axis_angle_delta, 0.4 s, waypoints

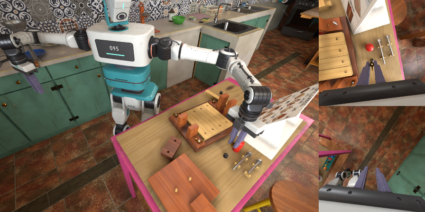R 341 -390 176, 0 0 -100, -26 -96 0, 30. L 382 632 114, 3 4 -100, 73 68 5, 16. Base. Camera 827 400 678, -71 -17 -68, -24 97 1

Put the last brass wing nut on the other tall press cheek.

right position: 0.0 0.0 0.0; rotation: 0.95 0.25 -0.16 0.1
left position: -6.9 -1.0 -0.1; rotation: -0.14 0.06 0.99 34.2; gripper: 0.0
base: 0.0 0.0 0.0
